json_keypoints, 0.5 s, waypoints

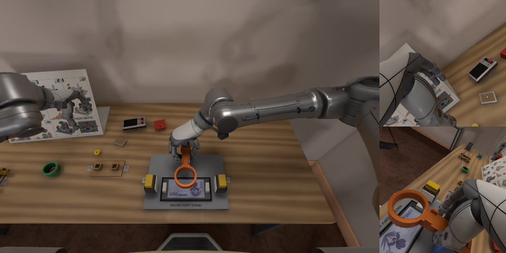R 417 22 141, -20 -1 -98, -10 99 2, 23, tips 14 24 134, 25 64 135, 6 62 135, -11 47 60. L 542 391 213, 0 0 -100, -100 1 0, 73, tips 11 -7 134, 25 -96 136, 7 -95 135, -11 -43 71. Base. Head 0 52. Camera 131 2 679, 62 0 -79, 0 -100 0
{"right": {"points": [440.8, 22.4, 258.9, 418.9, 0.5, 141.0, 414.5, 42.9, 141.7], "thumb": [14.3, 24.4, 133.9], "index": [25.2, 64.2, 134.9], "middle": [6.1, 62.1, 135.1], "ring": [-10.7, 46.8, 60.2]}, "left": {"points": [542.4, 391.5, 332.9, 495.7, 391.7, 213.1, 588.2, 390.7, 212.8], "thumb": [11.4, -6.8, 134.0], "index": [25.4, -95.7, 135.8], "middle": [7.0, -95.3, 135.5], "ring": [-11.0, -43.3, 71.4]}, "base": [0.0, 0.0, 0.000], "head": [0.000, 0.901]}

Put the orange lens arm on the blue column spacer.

{"right": {"points": [442.3, 22.2, 249.7, 418.0, 7.8, 132.3, 415.1, 35.4, 132.8], "thumb": [16.3, 53.4, 124.9], "index": [23.8, 53.1, 130.8], "middle": [6.3, 49.0, 128.9], "ring": [-10.7, 46.9, 60.3]}, "left": {"points": [542.4, 391.6, 332.8, 495.6, 391.7, 212.9, 588.4, 390.7, 212.6], "thumb": [11.8, -6.5, 134.1], "index": [25.4, -95.9, 135.8], "middle": [7.0, -95.5, 135.5], "ring": [-11.0, -43.3, 71.5]}, "base": [0.0, 0.2, 0.000]}
